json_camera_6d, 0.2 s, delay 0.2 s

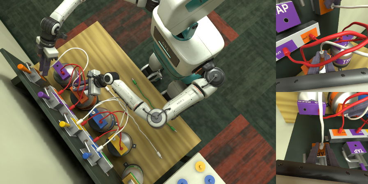R -476 -104 1052, -39 69 61, 62 69 -38, 25. L -346 -23 1161, -84 17 52, -6 -97 23, 16. Base. Camera 1354, 0 -23 -97
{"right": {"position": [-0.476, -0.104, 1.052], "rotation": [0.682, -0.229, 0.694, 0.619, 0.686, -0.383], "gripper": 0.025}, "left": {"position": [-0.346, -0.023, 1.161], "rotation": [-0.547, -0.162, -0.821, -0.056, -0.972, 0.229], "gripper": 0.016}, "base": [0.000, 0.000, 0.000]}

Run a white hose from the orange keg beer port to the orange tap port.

{"right": {"position": [-0.474, -0.106, 1.054], "rotation": [0.683, -0.228, 0.694, 0.618, 0.687, -0.383], "gripper": 0.000}, "left": {"position": [-0.346, -0.025, 1.157], "rotation": [-0.535, -0.164, -0.829, -0.055, -0.972, 0.228], "gripper": 0.000}, "base": [0.000, 0.000, 0.000]}
